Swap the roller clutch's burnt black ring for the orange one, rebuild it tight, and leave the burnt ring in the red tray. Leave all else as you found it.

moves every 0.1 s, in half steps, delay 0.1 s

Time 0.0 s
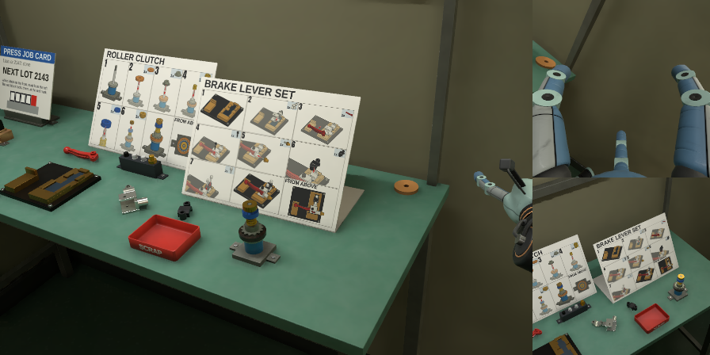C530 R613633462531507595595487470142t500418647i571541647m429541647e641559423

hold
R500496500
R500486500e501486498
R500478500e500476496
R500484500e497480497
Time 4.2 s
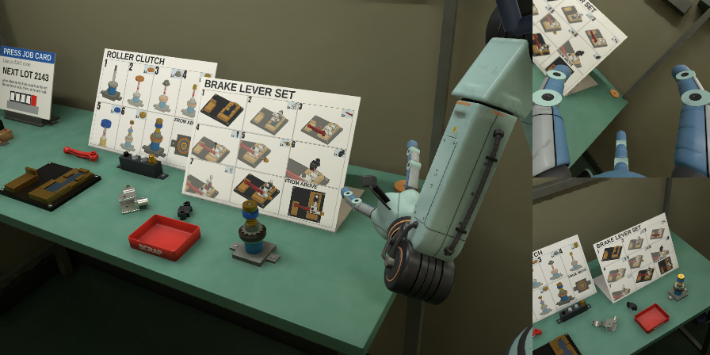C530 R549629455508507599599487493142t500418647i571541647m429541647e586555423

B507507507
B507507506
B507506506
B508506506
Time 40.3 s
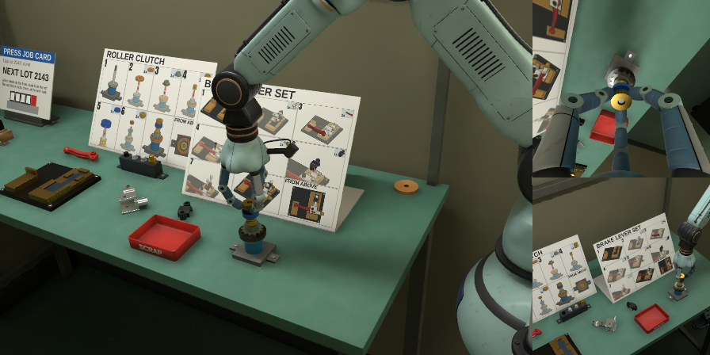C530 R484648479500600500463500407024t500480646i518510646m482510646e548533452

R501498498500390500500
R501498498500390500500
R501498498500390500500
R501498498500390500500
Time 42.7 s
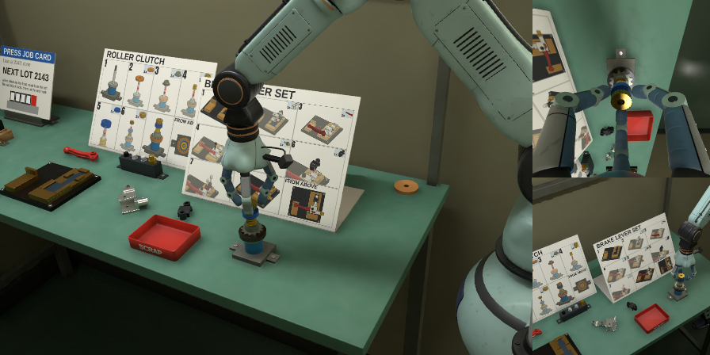C530 R484648479500600500407500462036t500474647i522513646m478513646e548533451

R500500500498604499500
R500500500500604500500
R500500500500602500500
R500500500499602502500
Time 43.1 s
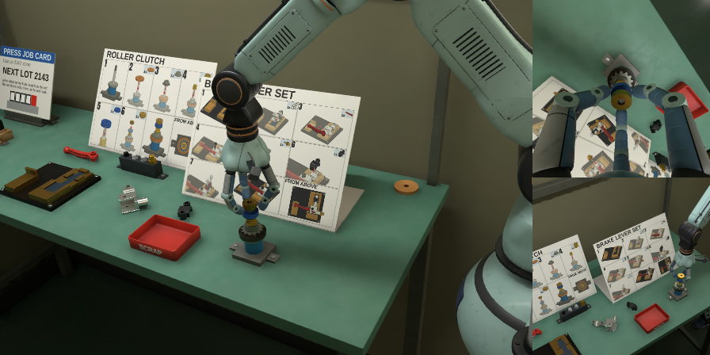C530 R484648479500600500408500539036t500474647i522513646m478513646e548533451

R500500500499602502500
R500500500500604500500
R500500500500602500500
R500500500500602500500
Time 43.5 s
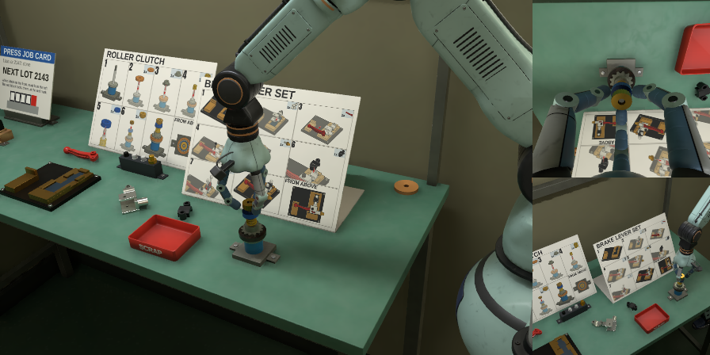C530 R484648479500600500471500596036t500474647i522513646m478513646e548533451

R500500500500604500500
R500500500500604500500
R500500500500600500500
R500500500500602500500
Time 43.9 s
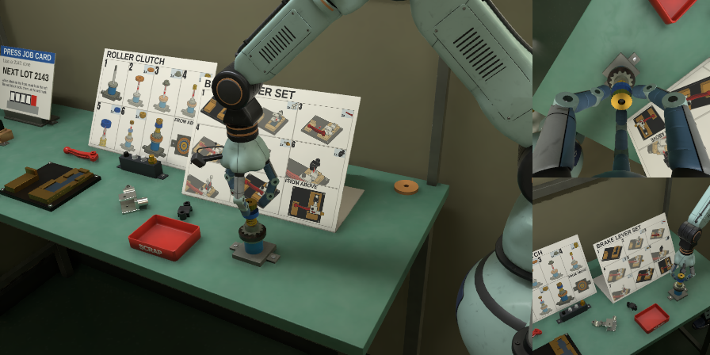C530 R484648479500600500539500592036t500474647i522513646m478513646e548533451

R500500500499602502500
R500500500499604502500
R500500500500604500500
R500500500500602500500
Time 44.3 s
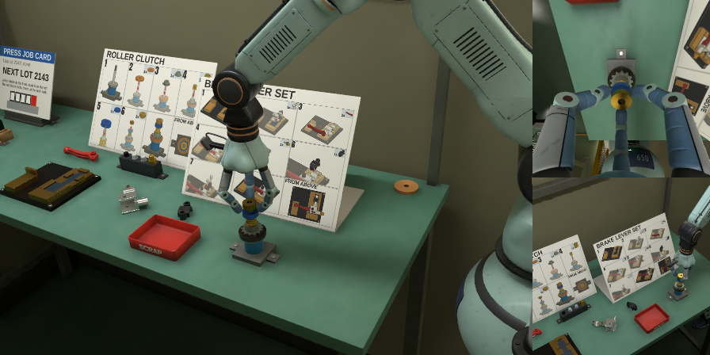C530 R484648479500600500592501538036t500474647i522513646m478513646e548533451

R500500500500596500500
R500500500500558500500
R500500500500520500500
hold
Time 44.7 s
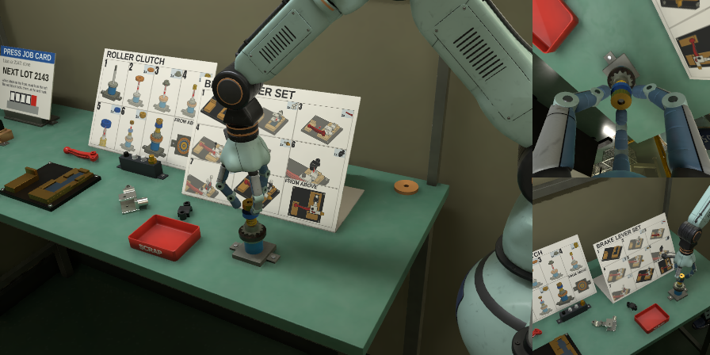C530 R484648479500600500599500484036t500474647i522513646m478513646e548533451

hold
R500500500500496500500t500505500i496498500m504497500
R500500500500494500500
R500500500500488500500t500505500i496498500
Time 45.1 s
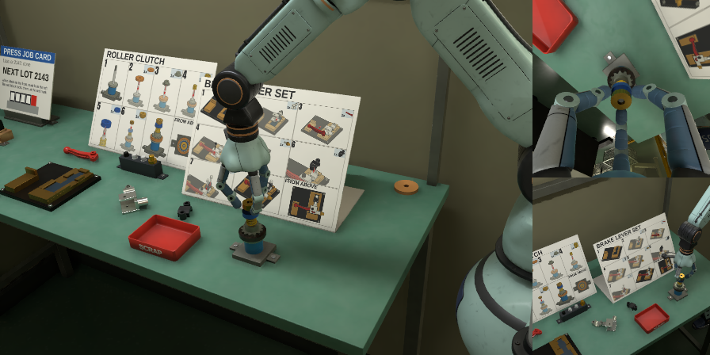C530 R484648479500600500599500485032t500477647i521512647m479512646e548533451

R500500500500478500500t500502500i496497500m504498500
R500500500500454500500t500504498i497498498m504498498
R500500500500430500500t500508497i492495496m509496496
R500500500501410498500t500512495i487492493m514493493
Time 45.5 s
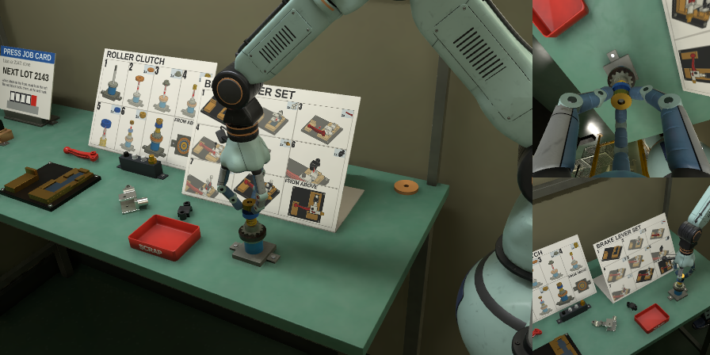C530 R484648479500600500599500512026t500479647i518511646m481510647e548533451

R500500500501398498500t500511495i488492494
R500500500500392500500
R500498500500390500500m512493494
R500498500500390500500
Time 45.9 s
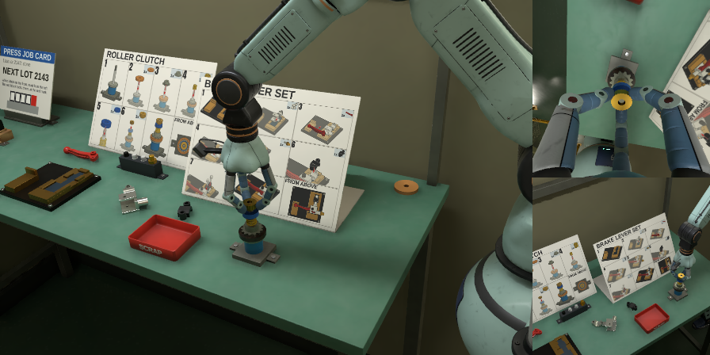C530 R484648479500600500563500578024t500480646i518511646m483510646e548533451

R500500500500392500500
R500498500500390500500
R500498500500392500500
R500500500500390500500
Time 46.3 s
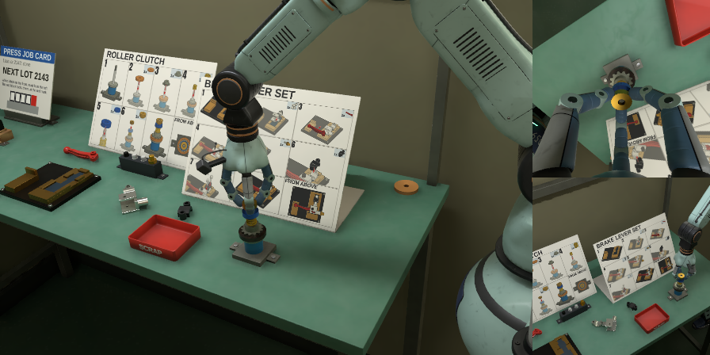C530 R484648479500600500484500599024t500480646i518511646m482510646e548533451

R500500500500392500500
R500498500500390500500
R500498500500392500500
R500500500500390500500
